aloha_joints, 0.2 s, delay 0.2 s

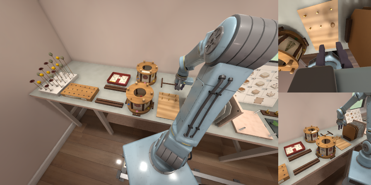R joints 54 15 21 120 -21 52 -12, 382 -233 975, 1 0 -100, -50 -87 0, 28. Torso joints 472. Base. Head -18 49. Camera 14 161 1457, 63 -20 -75, -31 -95 0
[0.946, 0.267, 0.375, 2.100, -0.373, 0.914, -0.214, 0.38, 0.472, 0.000, 0.000, 0.000, -0.311, 0.850]

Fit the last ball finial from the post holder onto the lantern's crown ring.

[0.953, 0.433, 0.323, 2.161, -0.417, 0.658, -0.099, 0.38, 0.472, 0.000, 0.000, 0.000, -0.312, 0.850]
